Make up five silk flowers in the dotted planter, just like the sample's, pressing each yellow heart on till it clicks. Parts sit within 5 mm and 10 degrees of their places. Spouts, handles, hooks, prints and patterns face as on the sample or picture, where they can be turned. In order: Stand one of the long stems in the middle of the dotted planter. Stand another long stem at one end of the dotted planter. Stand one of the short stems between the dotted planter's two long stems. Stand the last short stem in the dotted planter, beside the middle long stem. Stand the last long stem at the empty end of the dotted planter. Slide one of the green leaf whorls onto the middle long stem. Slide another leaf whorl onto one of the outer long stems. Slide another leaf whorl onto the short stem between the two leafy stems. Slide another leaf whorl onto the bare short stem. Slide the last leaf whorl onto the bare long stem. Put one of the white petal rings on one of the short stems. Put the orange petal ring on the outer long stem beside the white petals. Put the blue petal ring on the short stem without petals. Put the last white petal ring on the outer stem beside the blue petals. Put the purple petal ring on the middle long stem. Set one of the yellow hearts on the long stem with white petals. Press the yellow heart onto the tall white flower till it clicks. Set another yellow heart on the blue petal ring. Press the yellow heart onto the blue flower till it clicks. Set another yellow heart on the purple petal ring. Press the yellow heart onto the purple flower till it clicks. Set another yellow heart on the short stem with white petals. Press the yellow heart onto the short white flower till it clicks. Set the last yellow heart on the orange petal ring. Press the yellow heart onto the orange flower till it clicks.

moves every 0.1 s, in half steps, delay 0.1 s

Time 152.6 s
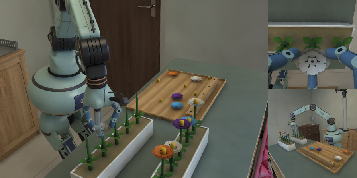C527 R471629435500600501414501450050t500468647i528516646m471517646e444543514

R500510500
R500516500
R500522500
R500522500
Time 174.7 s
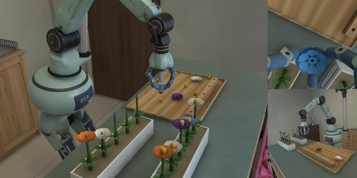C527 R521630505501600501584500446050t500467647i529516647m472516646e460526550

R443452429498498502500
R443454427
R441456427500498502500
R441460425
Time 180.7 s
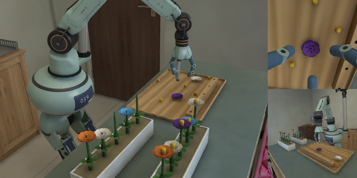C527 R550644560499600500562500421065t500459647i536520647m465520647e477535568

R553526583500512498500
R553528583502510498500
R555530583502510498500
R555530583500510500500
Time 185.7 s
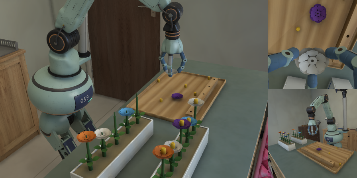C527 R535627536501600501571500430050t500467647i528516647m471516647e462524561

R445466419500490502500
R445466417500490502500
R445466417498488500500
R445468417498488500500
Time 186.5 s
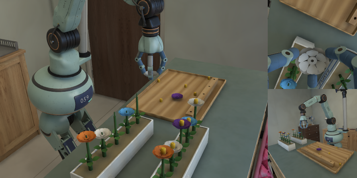C527 R511613500501600501583500444050t500467647i528516647m471516647e449520553

R447478421498492502500
R457486435498494502500
R469496452
R484500474
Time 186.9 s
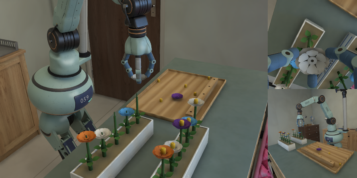C527 R500608483500600500586500449050t500467647i528516647m471516647e447521547

hold
hold
hold
R502530510
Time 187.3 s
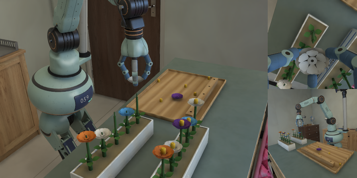C527 R498608480500600500586500449050t500467647i528516647m471516647e447521545

R504556518500498498500
R504554514
R502538506500500500500
R500520500
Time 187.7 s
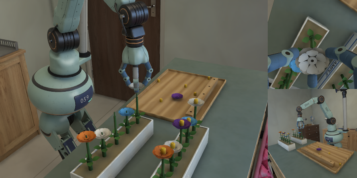C527 R499617482501600500587499450050t500467647i528516647m471516647e448522545

hold
hold
hold
R500502500
R500504500
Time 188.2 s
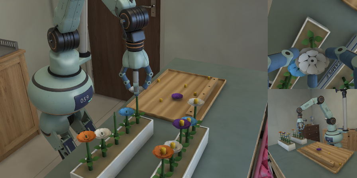C527 R499619482500600500586499450050t500467647i528516647m471516647e448523545

R500510500
R500516500
R500522500
R500522500
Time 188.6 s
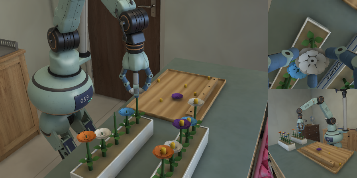C527 R498622482500600500586500450050t500467647i528516647m471516647e449523544

R500514500
hold
hold
hold
Rt500501500i498499500m502499500
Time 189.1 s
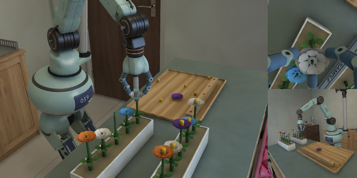C527 R499625482501600500587499450050t500467647i528516647m471517647e449524543

R500502500t500501500i499500500m501500500
Rt500498500i502501500m498501500
R500496500t500496500i504502500m496502500
R502472502t500495500i504502500m496502500
R506452508i504502500
R522456534500496500500
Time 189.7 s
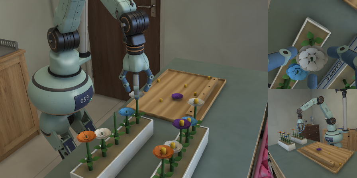C527 R499621482501600500586499450058t500463647i532518647m468518647e449523544

R543474563500492500500t500497500i503502500m497502500
R553500579500490500500
R557524583500490500500
R557538583502488500500
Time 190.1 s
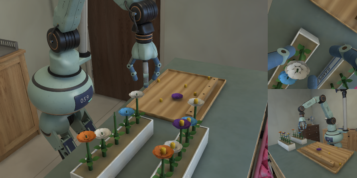C527 R508618496500600499589499455065t500460647i535520647m465520647e449520550

R555544583502488500500
R553548581500488500500
R553550579500488500500
R555552579502488498500
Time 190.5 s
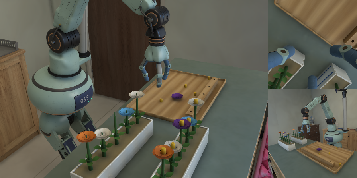C527 R518626512500600499593500462065t500459647i535520647m465520647e455522554

R553554577502488498500
R551556575500488500500
R551558577500488500500
R551558575502488498500
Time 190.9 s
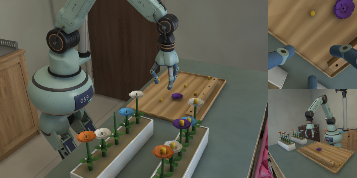C527 R531640532499600499596500472065t500459647i535520647m465520647e464526558

R549560573502488498500
R547562571500488500500
R545562567500488500500
R537554554
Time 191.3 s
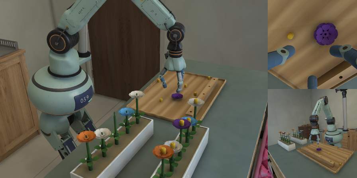C527 R542653548499600499598501481065t500459647i535520647m465520647e475534562

R522542536502496498500
R510524516
hold
R500500500
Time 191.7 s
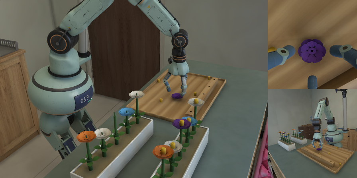C527 R546661554500600500599500484065t500459647i535520647m465520647e482540565

hold
R500500500
R498504502
R496512504
R498524504
R500532502
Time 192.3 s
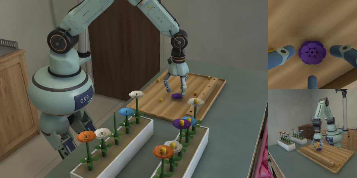C527 R546662555500600500599500484065t500459647i535520647m465520647e482541565

R500530500
R500522498
R500512500
hold
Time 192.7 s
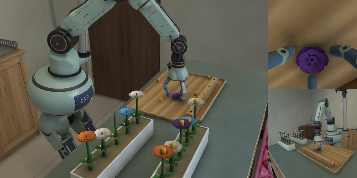C527 R546668555500600500599500484065t500459647i535520647m465520647e485544564

hold
Rt500505500i495497500m505497500
hold
Rt500505500i495497500
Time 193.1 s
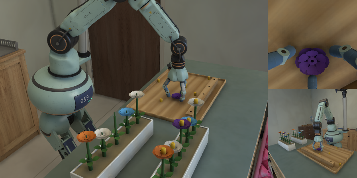C527 R546669555500600500599500484061t500462647i533519647m467519647e485544564

Rt500505500i495497500m505497500
Rt500505500i495497500m505497500
Rt500505500i495497500m505497500
Rt500502499i497498499m502499499
Rt500502499i496498498m503498498
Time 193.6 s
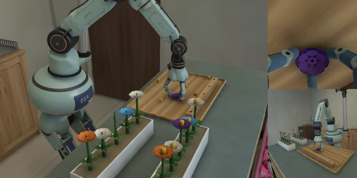C527 R546668555500600500599500484050t500467647i528516648m471517647e485544564

R500496500
R500476498498502500500
R496452494i497498499
R486432478500502500500
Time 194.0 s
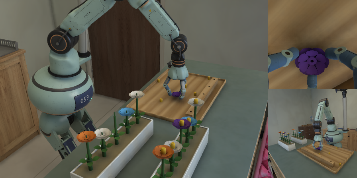C527 R546665555500600500599500483050t500467647i528516646m471516646e484543564

R475420460500504500500
R465424446500506502500
R459430437500506502500
R457436431500508500500
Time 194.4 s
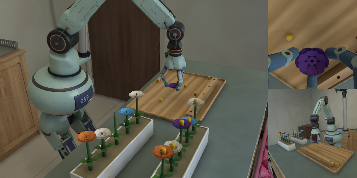C527 R540649545500600500598500480050t500467647i528516647m471516646e475533563

R455440427500508500500
R455446427500508502500
R453450425500508502500
R451452421500508502500
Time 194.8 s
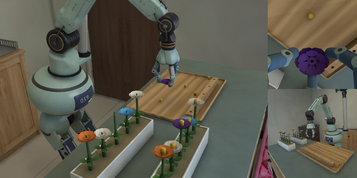C527 R530636529500600500597500474050t500467647i528516647m471516646e464526558

R451454421500508500500
R451456421498508500500
R451458421498508502500
R449460419500508502500
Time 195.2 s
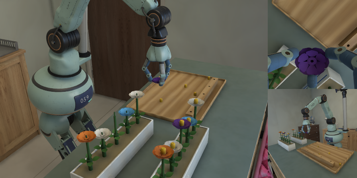C527 R521627514501600500595499469050t500467647i528516647m471516646e456522555

R449462419500508500500
R449464419498508500500
R449466419498508502500
R449468417498508502500
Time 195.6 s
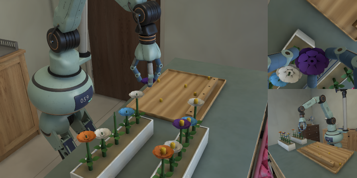C527 R508617494501600500593499462050t500467647i528516647m471516646e450521550

R449470417500508500500
R449470417500508500500
R447472417498510502500
R447476417498510502500
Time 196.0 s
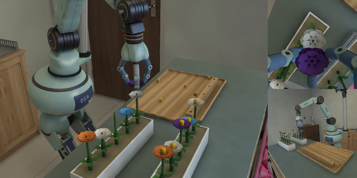C527 R497610475500600500590500457050t500467647i528516647m471516646e448523543

R447480415500508500500
R447484415500506500500
R449492421498506500500
R461504437
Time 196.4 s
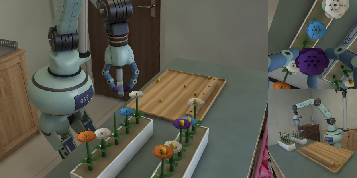C527 R485606457500600500587500451050t500467647i528516647m471516646e446527534

R473514456498502502500
R488512478
hold
hold
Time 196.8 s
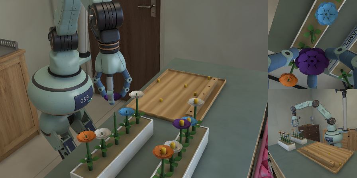C527 R480608449500600500587500450050t500467647i528516647m471516646e445532527

hold
R500530510502500500500
R500558518504500500500
R500556514
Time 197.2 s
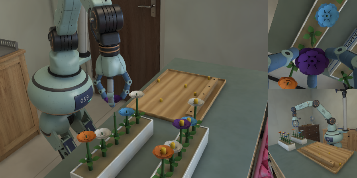C527 R480613450500600501587501450050t500467647i528516647m471516646e445531527

R500538504
R500520500
hold
hold
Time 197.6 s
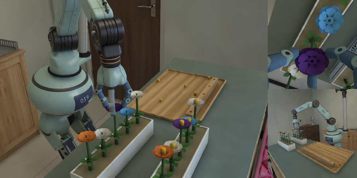C527 R480620451500600501587501450050t500467647i528516647m471516646e446533526

hold
R500500500
R500504500
R500512500
R500518500
R500520500
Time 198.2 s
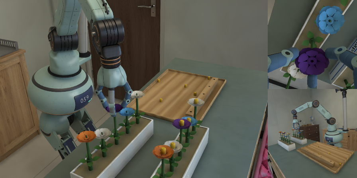C527 R480621451500600501587501450050t500467647i528516647m471516646e446533526

R500520500
R500514500
hold
hold
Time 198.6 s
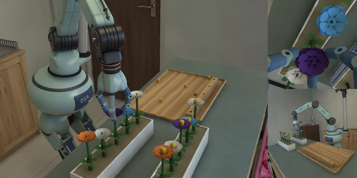C527 R480625451500600501587501450050t500467647i528516647m471516646e446534525

hold
Rt500502500i499499500m501499500
Rt500499500i499500500m501500500
Rt500498500i502501500m498501500
R502496500t500496500i504502500m496502500
R502474502t500496500i504502500m496502500
R506452508500498500500i504502500
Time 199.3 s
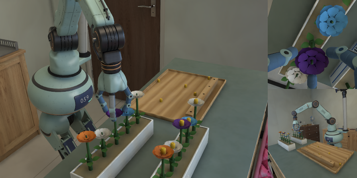C527 R481624451500600501587501450055t500464647i530517647m469517646e446534525

R526452536500492500500m499501500
R549466565502484500500t500507500i494497500m505498500
R561480581502476498500t500513500i489494500m510495500
R563494583502470498500t500513500i489494500m510494500
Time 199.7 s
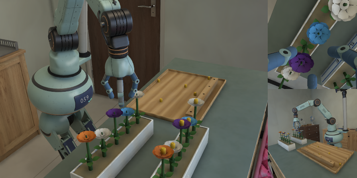C527 R488615461500600502591501458054t500465647i530517647m469518646e447529532

R559504579502466498500t500513500i489494500m510494500
R555508573502464496500t500506500i495497500m509495500
R555510571502462496500t500505500i495497500m504498500
R555510573502462496500i496498500m504498500
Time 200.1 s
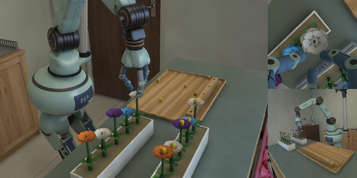C527 R500616478501600502599499483028t500479647i519511647m481511647e449525541

R553512571502464496500t500504499i496498498m502499499
R553514571502462496500t500501500i498499500m502499500
R553514571502462496500
R553514571502462496500
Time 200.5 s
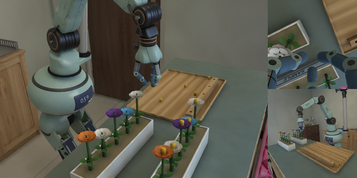C527 R512619494503600504599497512021t500482647i516509646m483510646e452523547

R555516571502464496500
R553516569502464496500
R553518569500462496500
R553518571500462496500
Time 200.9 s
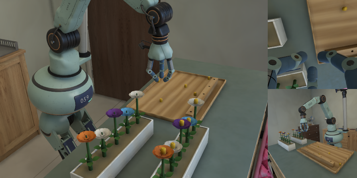C527 R524622510504600505592494539021t500482647i516509647m484510647e456524551

R553518571502464496500
R553520569502464496500
R553520569500462494500
R553520571500462494500
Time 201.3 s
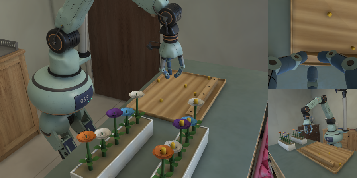C527 R536626526505600507577492563021t500482647i516509647m484510647e462526555

R553520571500464494500
R553520569500464494500
R553522569500462494500
R553522569500462494500
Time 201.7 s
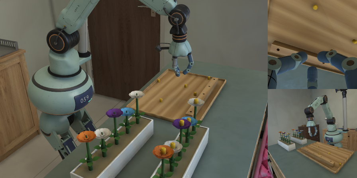C527 R547631541506599508555490583021t500482647i516509647m484510647e468529560

R551524571500464494500
R553524571500464494500
R553522569498464494500
R551524569498464494500
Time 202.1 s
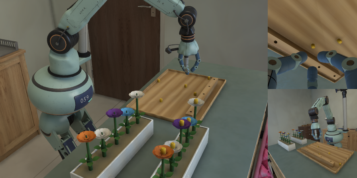C527 R559636557508599509530489595021t500482647i516509647m484510647e476535564

R551524569500462494500
R551524567500464494500
R553526569498464492500
R551528569498464492500
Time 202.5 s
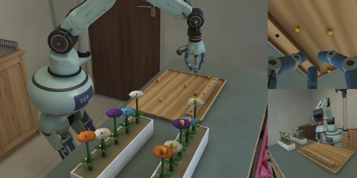C527 R570641572509599510502489599021t500482647i516509647m484510647e485542570

R551528569500462494500
R553528567500462494500
R551530567498464492500
R551534569498466492500
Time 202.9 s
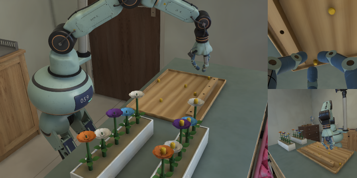C527 R582648588510599512473491596021t500482647i516509647m484510647e493554577

R553538571498468492500
R553542571498472494500
R543542557500480496500
R530536538500488496500
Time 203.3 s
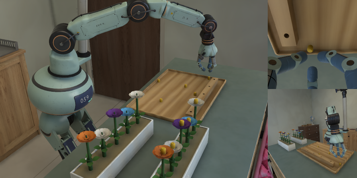C527 R593656603511599513451494587021t500482647i516509647m484510647e501571585

R516520518
R504506506
R500500500
hold
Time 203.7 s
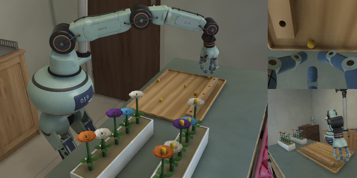C527 R596660607512598513448495585021t500482647i516509647m484510647e504581589

hold
R502506494
R502514490
R502526492
R500532498
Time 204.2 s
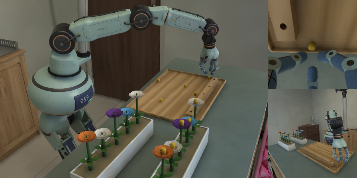C527 R596662606512598513448495585021t500482647i516509647m484510647e504581588

R500532500
R500524500
hold
R500504500
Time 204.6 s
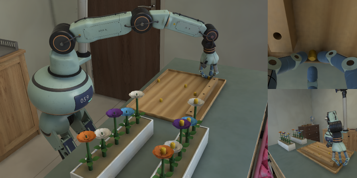C527 R596668605512598513448495585021t500482647i516509647m484510647e505585588

Rt500504500i496498500m504498500
Rt500504499i495497498m504498499
Rt500504500i497498500m504498500
Rt500503499i496497498m503498499
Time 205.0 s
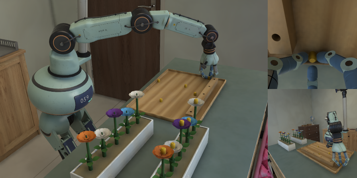C527 R596668605512598513448495585018t500483647i514508647m485509647e505585588

R498496500t500505498i494496497m504497498
R494478492
R486458480t500505498i494495497m505498498
R465452456500502500500
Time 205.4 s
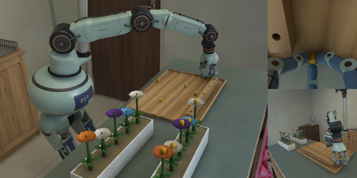C527 R595666605512598513448495585012t500486646i512509646m489506645e504582588

R447454435500506500500t500504499i497495499m501500500
R439456423500508500500
R439458421500508502500i497494498
R437460421498510502500
